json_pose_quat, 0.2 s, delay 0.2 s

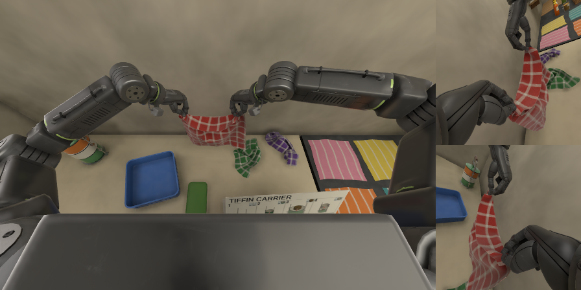R 481 -72 1165, 0 -1 -100, 70 71 -1, 0, tips 14 38 102, 19 47 104, 6 46 103, -8 36 47, -18 35 43. L 482 132 1165, 0 0 -100, -71 71 0, 0, tips 15 -46 99, 20 -45 104, 4 -45 103, -9 -36 47, -18 -35 43. Base. Head 0 60. Camera 121 0 1567, 50 0 -87, 0 -100 0
{"right": {"position": [0.481, -0.072, 1.165], "rotation": [0.001, -0.381, -0.924, 0.004], "gripper": 0.000, "thumb": [0.014, 0.038, 0.102], "index": [0.019, 0.047, 0.104], "middle": [0.006, 0.046, 0.103], "ring": [-0.008, 0.036, 0.047], "little": [-0.018, 0.035, 0.043]}, "left": {"position": [0.482, 0.132, 1.165], "rotation": [0.000, 0.383, -0.924, 0.001], "gripper": 0.000, "thumb": [0.015, -0.046, 0.099], "index": [0.020, -0.045, 0.104], "middle": [0.004, -0.045, 0.103], "ring": [-0.009, -0.036, 0.047], "little": [-0.018, -0.035, 0.043]}, "base": [0.000, 0.000, 0.000], "head": [0.000, 1.046]}

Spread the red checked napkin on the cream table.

{"right": {"position": [0.482, -0.072, 1.176], "thumb": [0.015, 0.053, 0.094], "index": [0.018, 0.039, 0.100], "middle": [0.005, 0.039, 0.100], "ring": [-0.009, 0.036, 0.047], "little": [-0.018, 0.035, 0.042]}, "left": {"position": [0.483, 0.132, 1.175], "thumb": [0.019, -0.072, 0.079], "index": [0.016, -0.027, 0.095], "middle": [0.004, -0.028, 0.093]}, "head": [0.002, 1.046]}
